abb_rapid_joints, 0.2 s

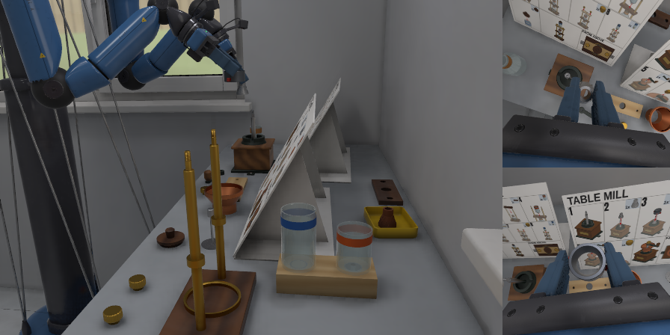R joints -38 0 129 -20 -84 -160, 489 8 338, 74 15 -66, 20 -98 1, 52. L joints -6 -7 137 -13 -102 -161, 445 224 295, 48 16 -86, 31 -95 0, 21. Torso joints 771. Base. Camera 825 -1018 397, -27 92 -28, 96 27 -3
T_ROB_R: MoveAbsJ [-37.8,0.4,128.9,-19.7,-84.0,-160.0], vmax, fine, tool0;
T_ROB_R: g_MoveTo 51.5;
T_ROB_L: MoveAbsJ [-6.4,-6.9,137.2,-12.6,-101.9,-161.0], vmax, fine, tool0;
T_ROB_L: g_MoveTo 21.0;
Set_torso [771.1];
Set_base [0.0,0.0,0.0];

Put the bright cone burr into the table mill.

T_ROB_R: MoveAbsJ [-37.6,0.4,128.9,-19.5,-83.9,-160.2], vmax, fine, tool0;
T_ROB_R: g_MoveTo 41.6;
T_ROB_L: MoveAbsJ [-6.6,-6.8,137.1,-12.8,-102.0,-160.9], vmax, fine, tool0;
T_ROB_L: g_MoveTo 0.0;
Set_base [-18.9,21.2,2.0];
